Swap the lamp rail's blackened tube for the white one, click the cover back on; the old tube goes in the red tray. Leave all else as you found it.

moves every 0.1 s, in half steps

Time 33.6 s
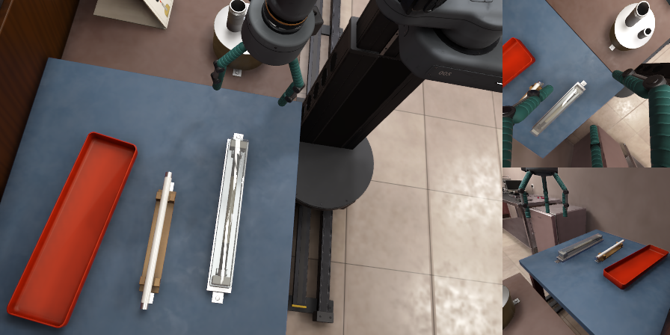C568 R531669355495600508515493599128e574559374

hold
R501502498500502500500
R507506494497508497500
R515512485495518491500
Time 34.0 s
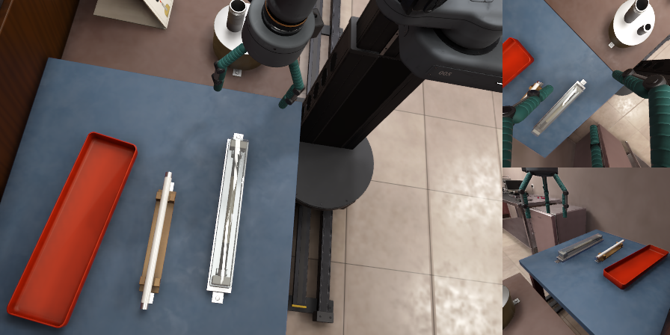C568 R532670354497600507519494598128e574559374

R521520477492530488500
R532526464489542484500e478508475
R538530454487556479500e474512469
R542532440485566474500e467516466
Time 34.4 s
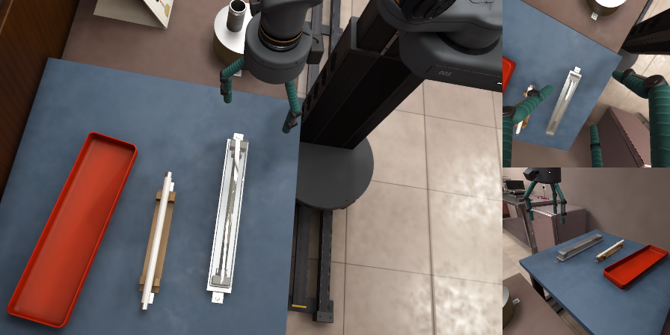C568 R538675347509600499547496588128e569561369

R539532428485574469500e463520466
R534528419484584467500e460524467
R528526412485592465500e461528469
R518524405487598461500e462530472
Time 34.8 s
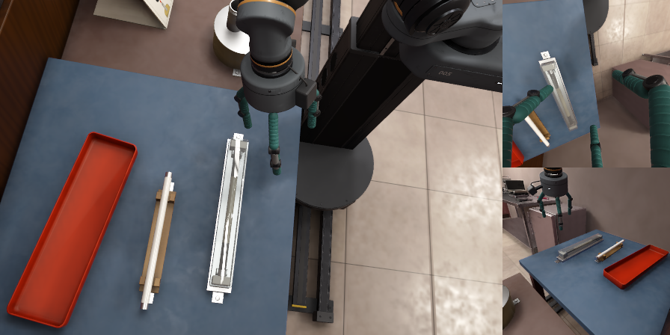C568 R547683327528592473592482535128e561567361

R503522405487600459500e463534475
R487520411490602458500e466536478
R474522421490602458500e471536483
R465522432490598458500e473538488
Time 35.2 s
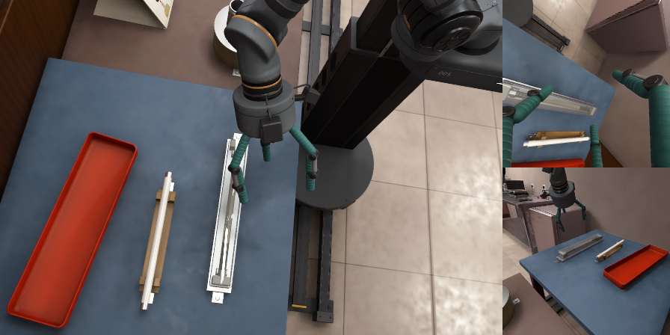C568 R543688308525581446581452466128e553575355

R457524448491594461500e479538493
R451526463492590464500e485536495
R453526477493582466500e487534499
R457526489494570469500e493530501
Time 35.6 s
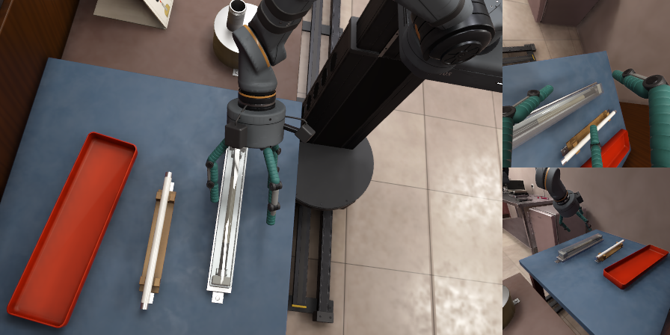C568 R534694300506573432528433431128e549583354

R461524500496560474500
R468522503496548481500
R478518505498536486500
R487510505500522491500
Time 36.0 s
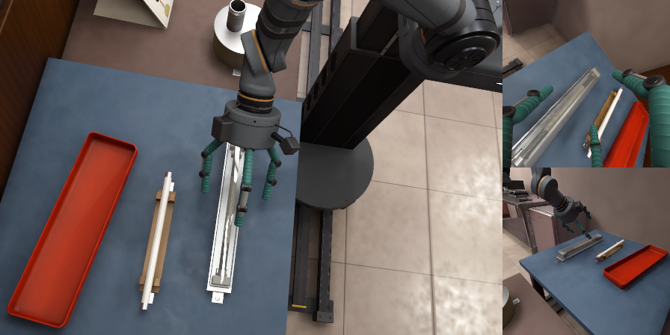C568 R527698301494571430494430429128e547588355

R495504502499510497500
hold
hold
R500502500502500501460
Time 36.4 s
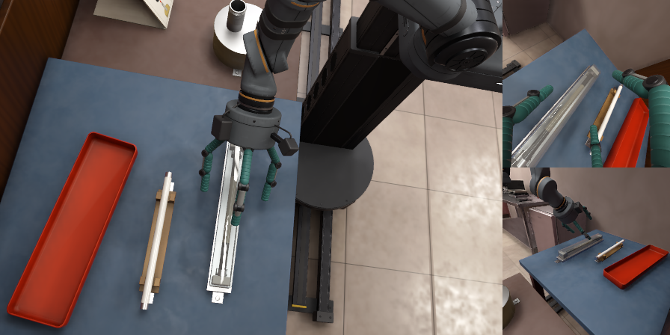C568 R527698301492571430492430429128e547589355

R500514500502500501460
R501528503500500500460
R500540504500502500460
R498546505500502500460
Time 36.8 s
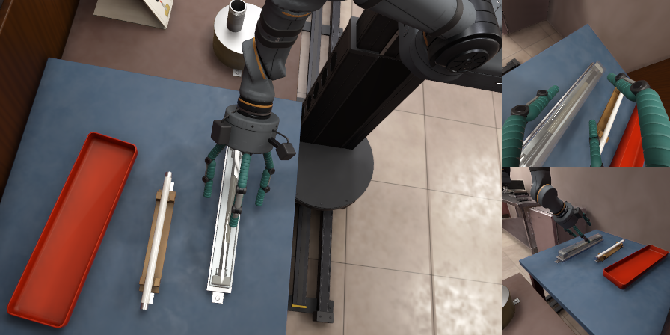C568 R527705302492571430491430429105e545593355

R499554502500500500464
R500554500500500500460
R500536500500502500460
R499516502502502501464
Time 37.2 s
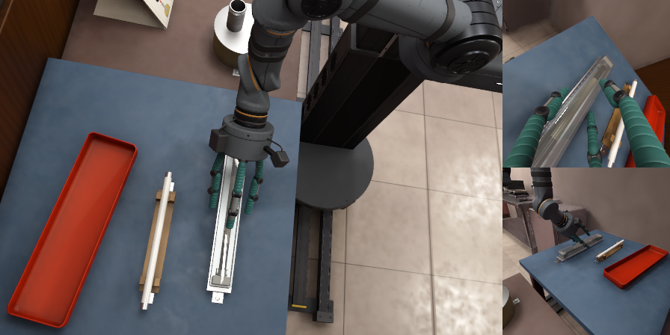C568 R527714302492571430491430430073e541603355

R499504502502500501500
R500500500
hold
hold
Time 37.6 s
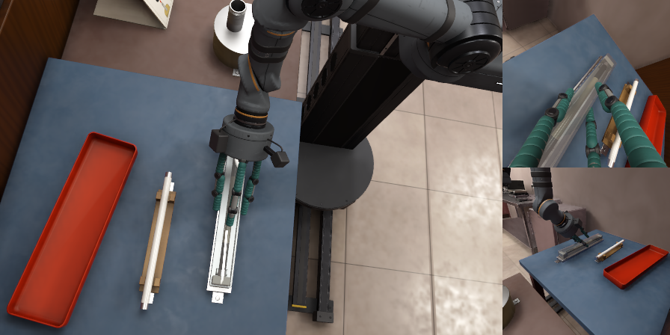C568 R527715302492571430491430429052e541604355

hold
R500494500500500500460
R500490500500500500460
R500484500500500500460
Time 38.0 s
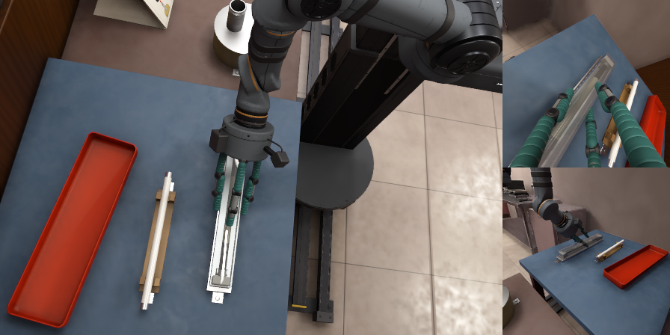C568 R527715302492571430491430429051e541603355

R500478500
R500478500
R502486501
R500490500500500500505
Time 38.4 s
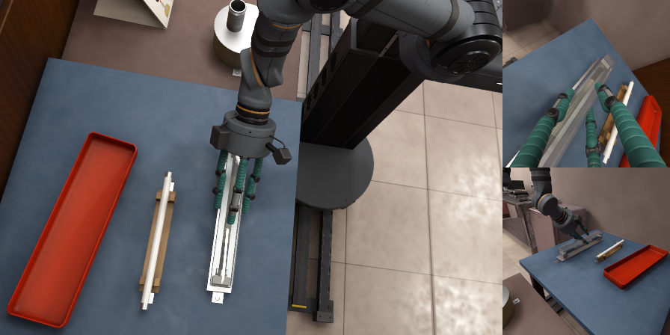C568 R527710302491571431491430429051e543600355

R500492500
hold
hold
hold
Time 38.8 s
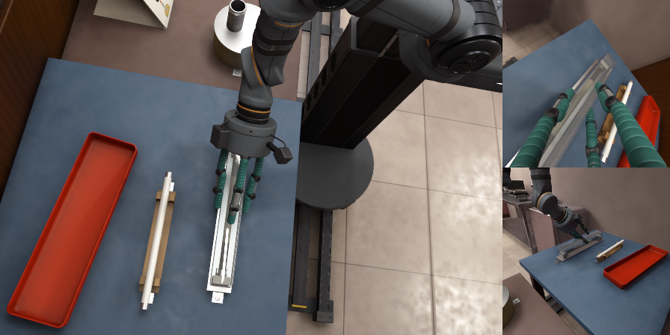C568 R527710302491571431491430429051e543599355

hold
hold
R500478500
R504460502
R521456498
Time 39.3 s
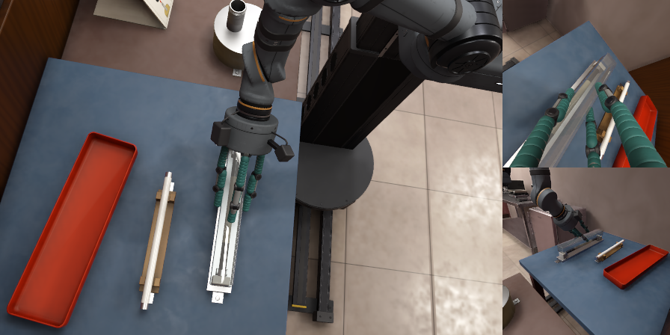C568 R527705302491572431491430429051e545594355

R542464495
R563480491
R577500490
R572526491
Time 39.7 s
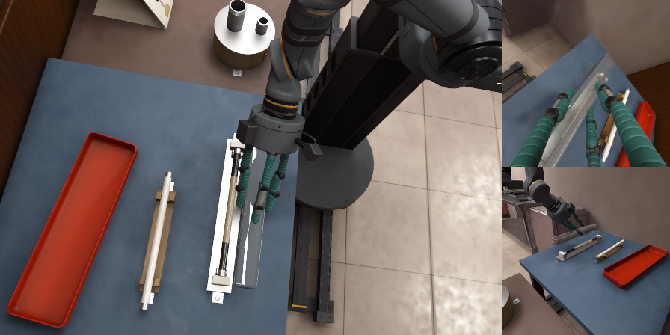C568 R540701301491571431491430429051e552589353

R558546493
R532556497
R512558499
R502548501
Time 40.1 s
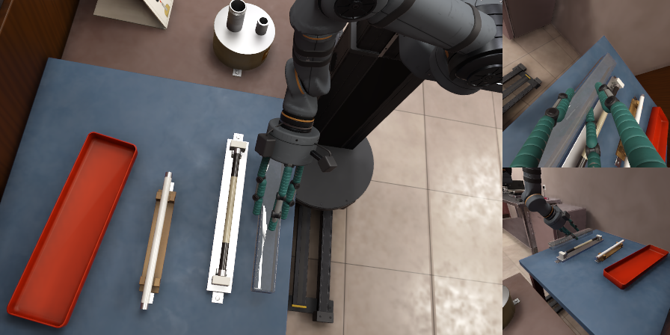C568 R548712300491571430491430429051e550601352

R499534502
R499522502
R500512500
R500506500
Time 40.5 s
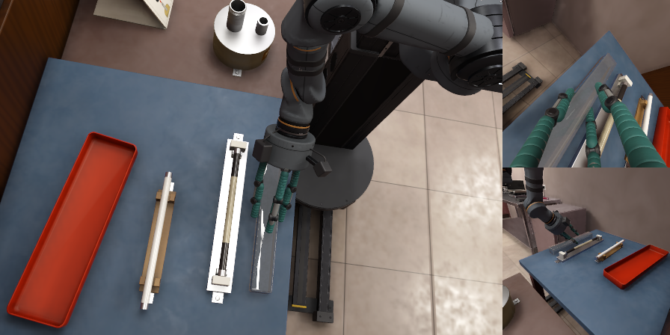C568 R548718300491571431491430429051e549606352

hold
hold
R500502500500500500516
hold
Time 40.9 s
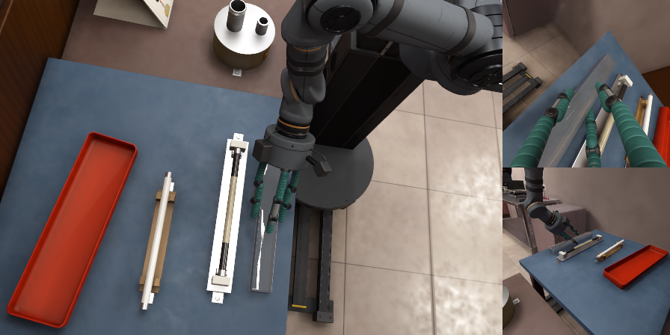C568 R548718300492571430491430429055e549606352

hold
hold
hold
hold
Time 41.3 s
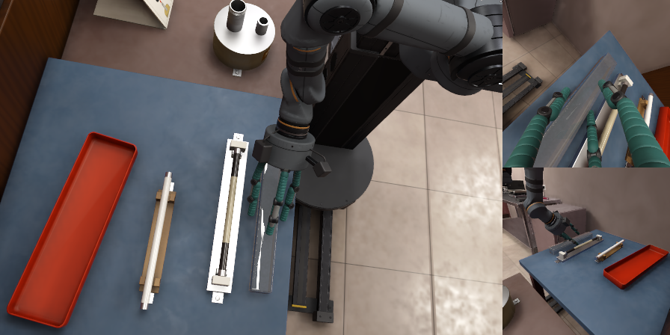C568 R548718300491571430491430429068e549607352

R500492500
R500478500
R500464500
R500454500
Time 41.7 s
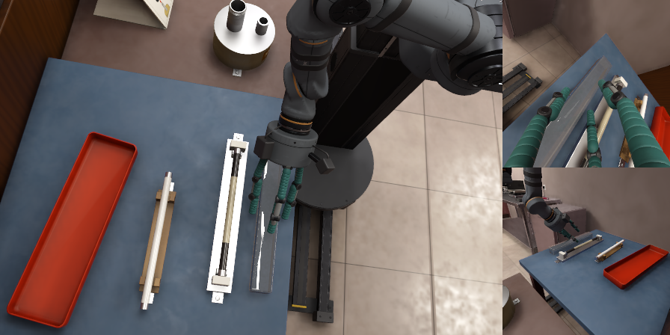C568 R548712300491572431491430429068e550602352

R488452503500500500473
R466456507
R440470513498498499500
R418486518
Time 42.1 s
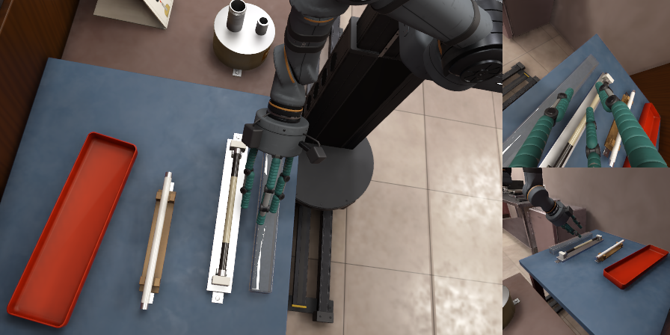C568 R539704302492571430491430429049e551593354

R419512519500498500500
R441540515
R466552507
R488552501
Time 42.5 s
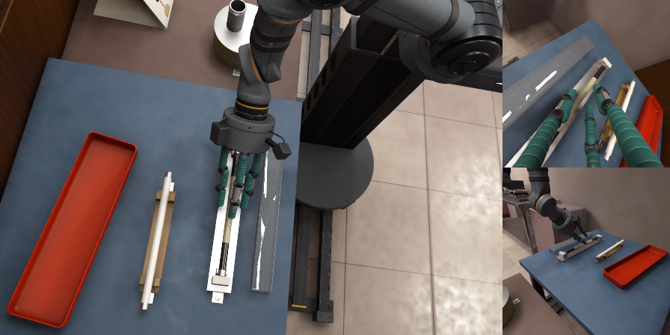C568 R527713304493571430492430429041e543600357

R498540499499502502473
R500522500
hold
hold
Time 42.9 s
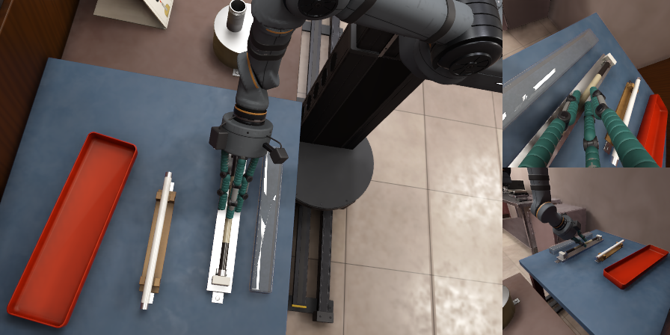C568 R527717305492571430492430429020e541606357

hold
hold
hold
hold
R500494500500500500481
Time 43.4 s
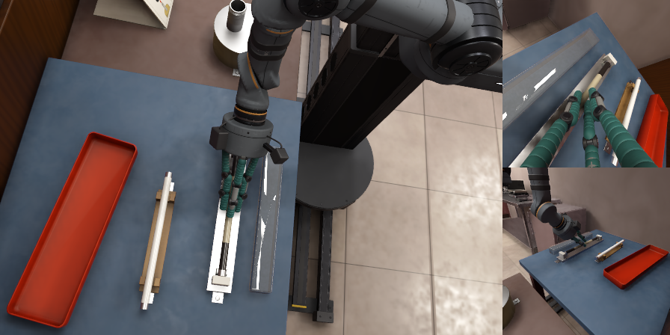C568 R527717305492571430492430429018e542606357

R500490500
R502488501e497488501
R502484501e495484502
R500476500e502474501
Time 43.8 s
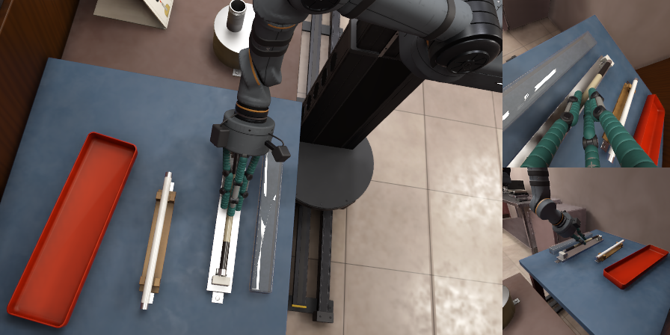C568 R527713305492571430492430429017e541603357

R496466498500500500506e512466499
R480454496500502500500
R458450492501504503500
R427468487502508505500
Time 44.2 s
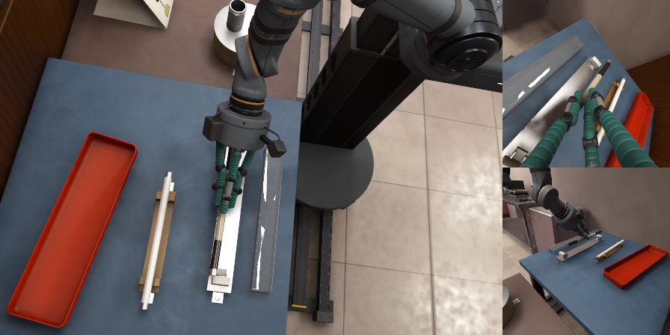C568 R521704303489572431491430429018e544595356

R405490482501510507500
R396500478500512509500
R395502480500512509500
R397500480500514509500
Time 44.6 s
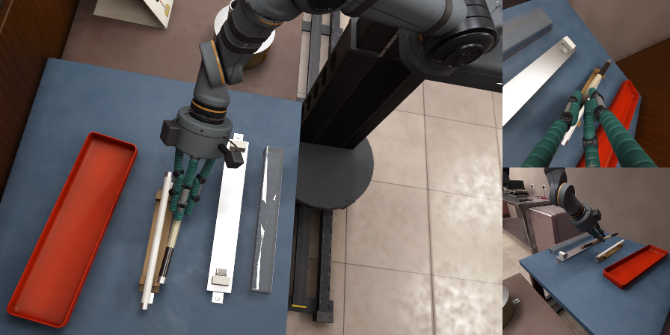C568 R498704299480572433489431429018e541598353

R396500482502514510500
R395502480502514510500
R395502480502514510500
R395500480502514510500
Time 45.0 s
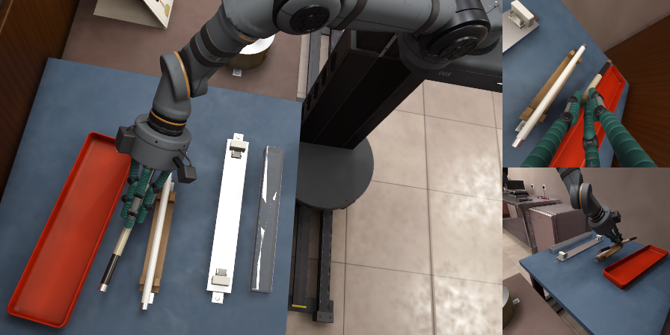C568 R476704294470571437486431429018e536606350

R394500481500514509500
R398504483500512509500
R408512485500512509500
R439526488
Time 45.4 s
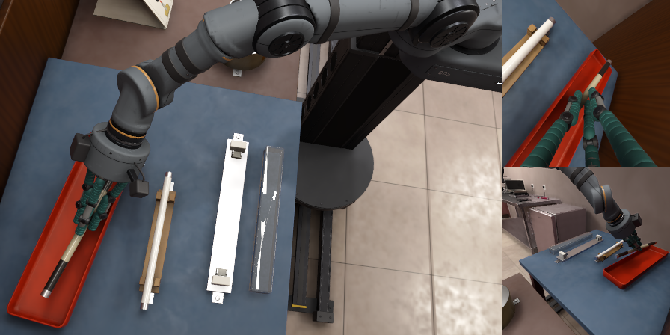C568 R455706290462570440484431429018e531620350

R470536493500504504500
R488526497
hold
hold
hold
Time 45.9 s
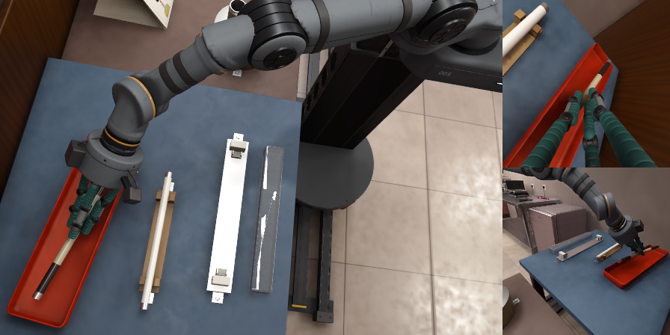C568 R453710290460570441484431429018e530628350

R500518500
R500536500
R498542499
R500538500
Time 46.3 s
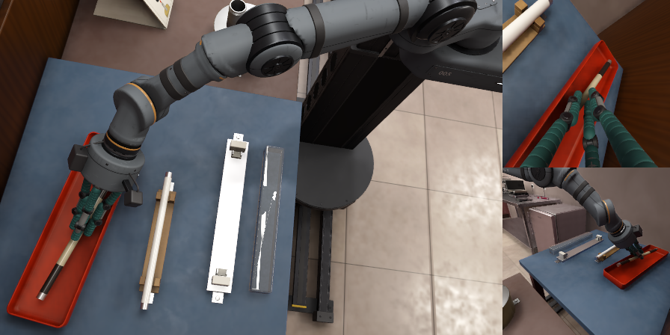C568 R453716290460570441484431429018e531635350

R500528500
R500518500
R500508500
hold
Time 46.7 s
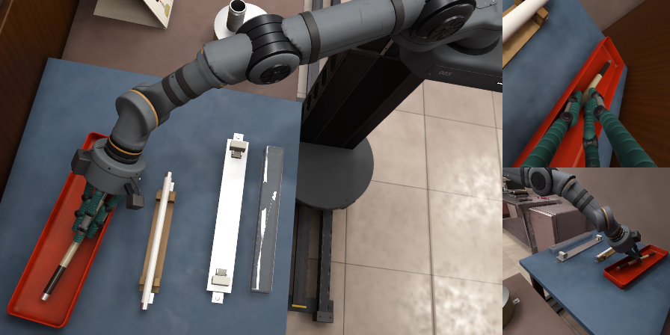C568 R453720290460570440484431430018e531640351

hold
R500504500500500500512
hold
hold
